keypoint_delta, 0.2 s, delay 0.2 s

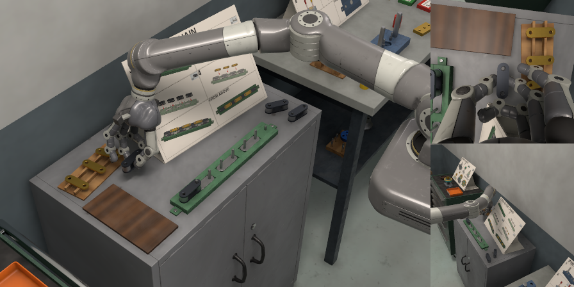R -212 1143 1211, -19 95 -26, -81 0 58, 12, tips 0 -19 177, 30 39 178, 0 16 179, -30 -25 119. Base. Camera 1210, 0 67 74, 100 0 0

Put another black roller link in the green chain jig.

R557487497485501510504501497t500507498i500500500m500484493r500500501 B500500500
